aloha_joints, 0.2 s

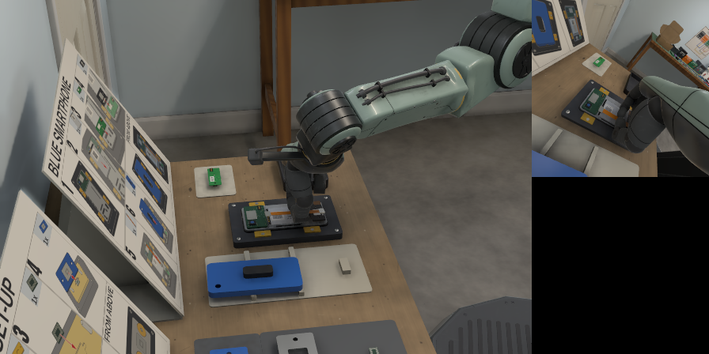R joints -48 24 70 -34 -111 115, 504 297 32, 3 2 -100, 28 -96 -1, 0, tips 22 44 128, 26 62 131, 8 53 80, -13 51 70. Torso joints 713. Base. Camera 336 1304 756, 18 -82 -54, -98 -20 -2
[-0.838, 0.423, 1.229, -0.586, -1.929, 2.007, 0.00, 0.022, 0.044, 0.128, 0.026, 0.062, 0.131, 0.008, 0.053, 0.080, -0.013, 0.051, 0.070, 0.713, 0.000, 0.000, 0.000]

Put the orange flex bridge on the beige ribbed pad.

[-0.916, 0.455, 1.168, -0.552, -1.938, 2.153, 0.00, 0.023, 0.048, 0.126, 0.026, 0.059, 0.130, 0.008, 0.053, 0.079, -0.013, 0.051, 0.070, 0.713, 0.000, 0.000, 0.000]
